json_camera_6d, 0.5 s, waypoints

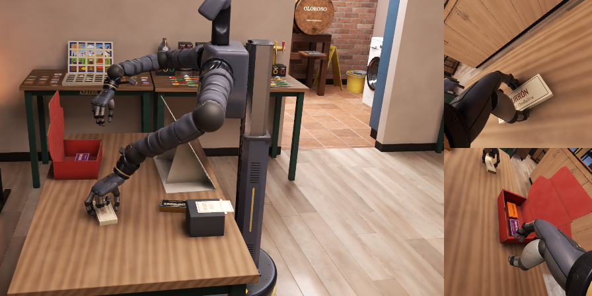R -504 -116 2092, -5 94 35, -39 30 -87, 41, tips 15 19 124, 24 74 125, 6 75 125, -10 40 66, -21 39 60. L -393 204 1613, -5 94 35, 92 -9 39, 58, tips 15 -12 125, 24 -85 126, 6 -86 126, -10 -40 66, -21 -39 60. Base. Camera 790, 5 -94 -35
{"right": {"position": [-0.504, -0.116, 2.092], "rotation": [0.918, 0.176, -0.356, -0.394, 0.301, -0.868], "gripper": 0.041, "thumb": [0.015, 0.019, 0.124], "index": [0.024, 0.074, 0.125], "middle": [0.006, 0.075, 0.125], "ring": [-0.010, 0.040, 0.066], "little": [-0.021, 0.039, 0.060]}, "left": {"position": [-0.393, 0.204, 1.613], "rotation": [-0.394, -0.337, 0.855, 0.918, -0.092, 0.386], "gripper": 0.058, "thumb": [0.015, -0.012, 0.125], "index": [0.024, -0.085, 0.126], "middle": [0.006, -0.086, 0.126], "ring": [-0.010, -0.040, 0.066], "little": [-0.021, -0.039, 0.060]}, "base": [0.000, 0.000, 0.000]}

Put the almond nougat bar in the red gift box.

{"right": {"position": [-0.505, -0.116, 2.092], "rotation": [0.918, 0.174, -0.356, -0.393, 0.301, -0.869], "gripper": 0.041, "thumb": [0.015, 0.019, 0.124], "index": [0.024, 0.075, 0.125], "middle": [0.006, 0.075, 0.125], "ring": [-0.010, 0.040, 0.066], "little": [-0.021, 0.039, 0.060]}, "left": {"position": [-0.393, 0.201, 1.613], "rotation": [-0.394, -0.336, 0.855, 0.918, -0.092, 0.386], "gripper": 0.039, "thumb": [0.015, -0.024, 0.124], "index": [0.024, -0.079, 0.126], "middle": [0.006, -0.079, 0.125], "ring": [-0.010, -0.040, 0.063], "little": [-0.020, -0.039, 0.057]}, "base": [0.000, 0.000, 0.000]}
